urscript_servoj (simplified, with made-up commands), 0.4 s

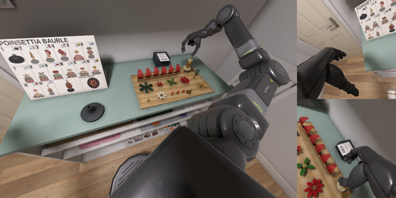R joints 115 98 -88 74 99 -78 -29, 366 -669 1003, 0 0 -100, 100 8 0, 49, tips 15 15 124, 23 79 125, 6 79 125, -10 40 66, -21 39 60. L joints 92 58 -38 106 74 -110 36, 463 327 1140, 0 0 -100, -100 0 0, 96, tips 15 12 123, 21 -106 124, 4 -106 125, -13 -107 122, -28 -104 102. Torso joints 230. Base. Head -43 49. Camera 97 -54 1309, 41 -44 -80, -67 -74 7
right: servoj([2.0134, 1.7068, -1.5279, 1.2884, 1.7282, -1.3590, -0.5002])
right: rq_move(125)
right: set_thumb([0.015, 0.015, 0.124])
right: set_index([0.023, 0.079, 0.125])
right: set_middle([0.006, 0.079, 0.125])
right: set_ring([-0.010, 0.040, 0.066])
right: set_little([-0.021, 0.039, 0.060])
left: servoj([1.6133, 1.0125, -0.6710, 1.8491, 1.2916, -1.9204, 0.6235])
left: rq_move(0)
left: set_thumb([0.015, 0.012, 0.123])
left: set_index([0.021, -0.106, 0.124])
left: set_middle([0.004, -0.106, 0.125])
left: set_ring([-0.013, -0.107, 0.122])
left: set_little([-0.028, -0.104, 0.102])
set_torso([0.230])
set_base([0.000, 0.000, 0.0000])
set_head([-0.7418, 0.8546])

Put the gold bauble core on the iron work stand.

right: servoj([1.9355, 1.5404, -1.5736, 0.7685, 1.8760, -1.3397, -0.8995])
right: rq_move(124)
right: set_ring([-0.010, 0.040, 0.065])
left: servoj([1.6129, 1.0132, -0.6710, 1.8484, 1.2917, -1.9200, 0.6225])
set_base([0.000, 0.000, 0.0001])
